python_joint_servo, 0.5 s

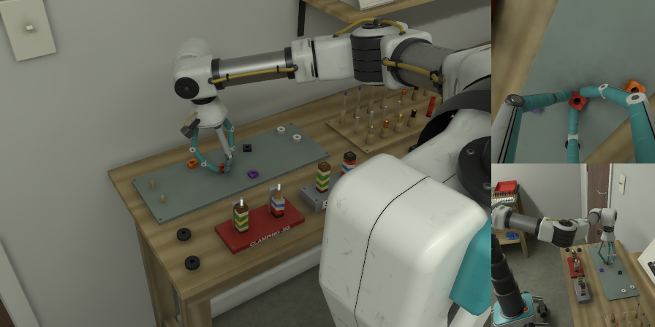R joints 73 30 -89 76 74 -89 56, 646 -226 15, -8 -16 -98, 99 -15 -5, 19, tips 0 -9 200, 16 9 200, -17 10 200. Torso joints 420. Camera -102 308 748, 61 -49 -62, -63 -78 -1
arm.servo_j([1.275, 0.521, -1.553, 1.328, 1.283, -1.553, 0.981])
arm.gripper.move(0.019)
arm.move_thumb(0.000, -0.009, 0.200)
arm.move_index(0.016, 0.009, 0.200)
arm.move_middle(-0.017, 0.010, 0.200)
torso.move(0.420)

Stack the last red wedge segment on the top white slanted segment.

arm.servo_j([1.298, 0.564, -1.532, 1.415, 1.296, -1.592, 1.014])
arm.gripper.move(0.001)
arm.move_thumb(0.000, -0.005, 0.199)
arm.move_index(0.010, 0.007, 0.199)
arm.move_middle(-0.012, 0.007, 0.199)
